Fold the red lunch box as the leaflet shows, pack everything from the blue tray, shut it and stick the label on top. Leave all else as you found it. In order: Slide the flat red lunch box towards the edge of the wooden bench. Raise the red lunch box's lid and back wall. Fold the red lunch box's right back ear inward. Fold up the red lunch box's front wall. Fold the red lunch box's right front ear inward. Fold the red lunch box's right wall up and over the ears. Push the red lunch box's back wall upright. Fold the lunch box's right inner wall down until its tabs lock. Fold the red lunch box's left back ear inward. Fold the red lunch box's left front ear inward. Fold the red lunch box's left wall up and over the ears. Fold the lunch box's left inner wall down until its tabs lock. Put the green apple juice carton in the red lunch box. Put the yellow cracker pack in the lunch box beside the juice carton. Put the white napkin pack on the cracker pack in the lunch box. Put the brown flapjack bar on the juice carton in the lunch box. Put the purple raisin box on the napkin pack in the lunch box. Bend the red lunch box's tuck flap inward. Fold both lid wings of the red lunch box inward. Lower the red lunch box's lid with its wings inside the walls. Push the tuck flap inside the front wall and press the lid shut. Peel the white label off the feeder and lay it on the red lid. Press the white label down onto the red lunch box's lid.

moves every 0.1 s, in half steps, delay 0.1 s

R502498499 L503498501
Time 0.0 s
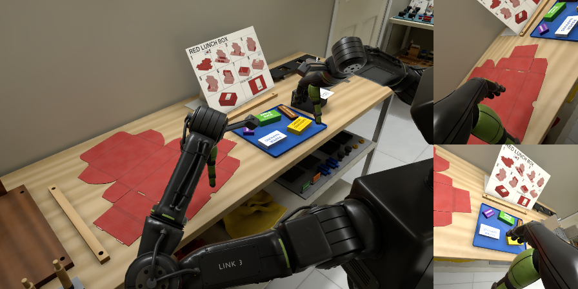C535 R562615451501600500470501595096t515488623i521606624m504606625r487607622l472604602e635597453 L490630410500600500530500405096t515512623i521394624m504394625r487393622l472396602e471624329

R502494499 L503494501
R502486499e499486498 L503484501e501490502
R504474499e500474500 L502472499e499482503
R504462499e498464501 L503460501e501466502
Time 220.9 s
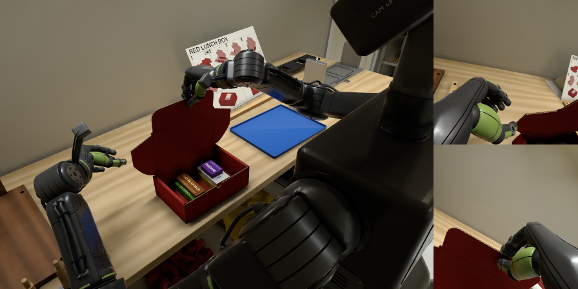C535 R479601443459588525442454567000t516539624i521552626m505552625r488551622l472553610e570608451 L434620410556555563575500434030t515475625i521431626m504431626r488430621l473428609e462634308

R516526482528502523500e532532497
R516534485525502523500e537534495
R514542488524502521500e536540492
R511550491522502520500i498487495l501497499e535542488
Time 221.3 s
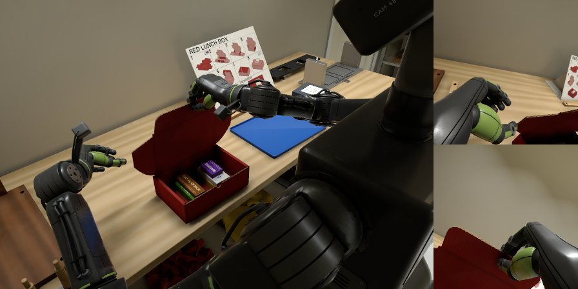C535 R483603439442569544454428552000t516540623i522553626m505553625r487552622l472555610e579616451 L434620410555555563575500434030t515475625i521431626m504431626r488430621l473428609e462633309

R508552494521502519500
R507550495522502520500
R505548497522502520500
R506546500521502519500
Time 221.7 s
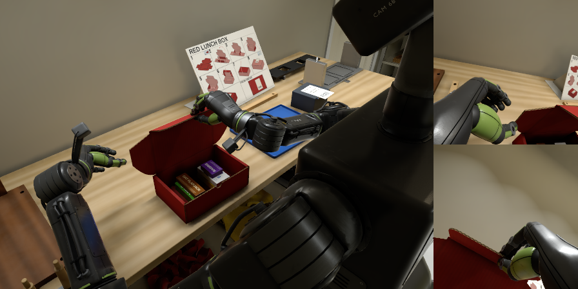C535 R484609437434552554465415540000t515540624i520552626m505553625r487553623l473552609e584623449 L433620410556555563575499434030t515475625i521431626m504431626r488430621l473428609e462633309

R504544501521500519500
R502544504521500519500i500489495r501496498e515518489
R500544506518500516500e508514491
R500534506509500508500
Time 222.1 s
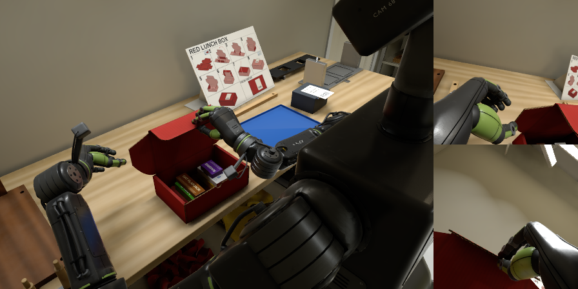C535 R485615437428531562480405524000t515538624i520552626m505554625r487554623l473552609e588628446 L434620410555555563575500434030t515475625i521431626m504431626r488430621l473428609e462633309

hold
R500518506
hold
hold
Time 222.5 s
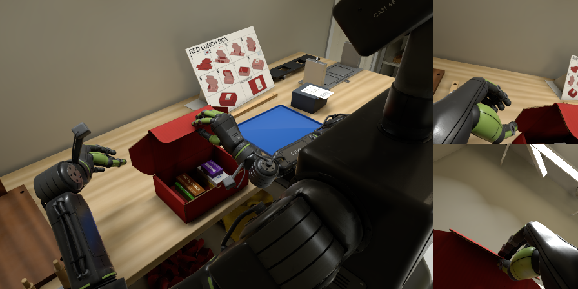C535 R485617437427523564485403517001t515539624i520554626m505556626r487555623l473552609e588629446 L434620410555555563575500434030t515475625i521431626m504431626r488430621l473428609e462633309

R504502501485500489500t502513495i500492497m500494498r500496498
R506488500476500481500t500502500i500499500m500499500r500499500
R506478500473500479500t500498500i500502500m500502500r500502500l500502500
R504472501473500479500t500497500i499504500m500504500r500504500l500504500
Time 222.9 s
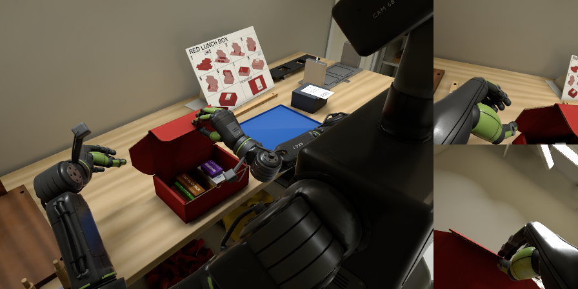C535 R485615437430537561476407528004t515537625i521555626m505557626r487556623l473552609e588628446 L433620410556555563575499434030t515475625i521431626m504431626r488430621l473428609e462633309

R503466500476500481500t500493500i500513501m500508500r501507500l500511500
R503462500479500481500t500487500i500517500m500514500r500516498l499514500e475472513
R503462500481500483500i500514498m500510500r500517499
R507460495481498485500i500504498m499505500r500509498l500509500
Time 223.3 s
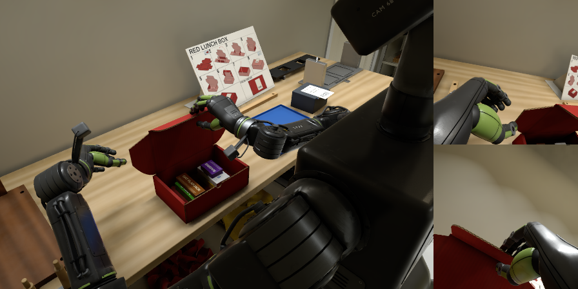C535 R485608437436556553463417543029t515526624i520571626m505569626r487571622l472566609e583623449 L433620410556555563575499434030t515475625i521431626m504431626r488430621l473428609e462633308

R527454479482498490500t500498500r500500499l500506500
R547450472484498494500i501497500r500496500
R552470499477496498500e525490514
R551496533469494502500e569494522
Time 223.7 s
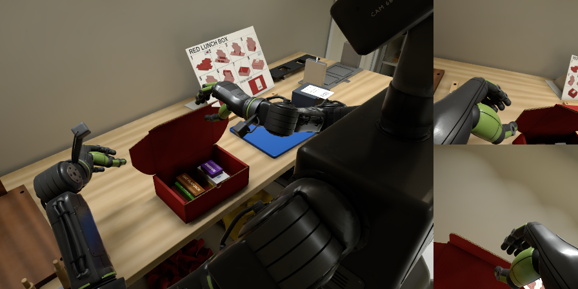C535 R491601433438565544458425552031t515524624i521570625m504570626r488571621l473571609e580620449 L433620410556555563575499434030t515475625i521431626m504431626r488430621l473428609e462633308

R550510553463492505500r500499500e595498520
R550512555463492505500e604496516
R550510553463492505500e607488510
R547510550465492506500e608480505
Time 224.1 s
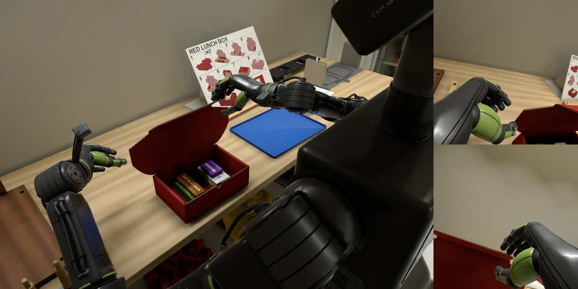C535 R502603443435573522456440567030t515524624i521569625m504570626r488570622l473572609e598619453 L434620410556555563575499434030t515475625i521431626m504431626r488430621l473428609e462633308

R545512551465492506500
R544514553463492505500
R540516555463492505500
R534520555463492505500
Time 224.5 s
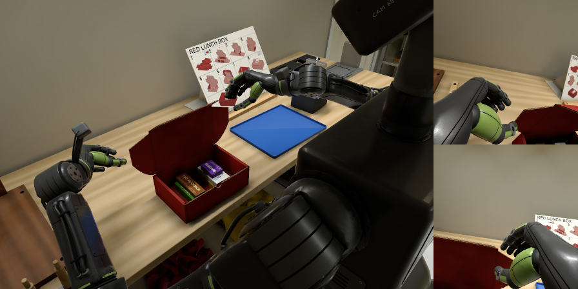C535 R511607454432573498454459579030t515524624i521569625m504570626r488570622l473572609e621614453 L434620410555555563575500434030t515475625i521431626m504431626r488430621l473428609e462633308

R526524558463492505500 L501498499
R519530563463492505500
R512536565463492505500
R505540566465492506500
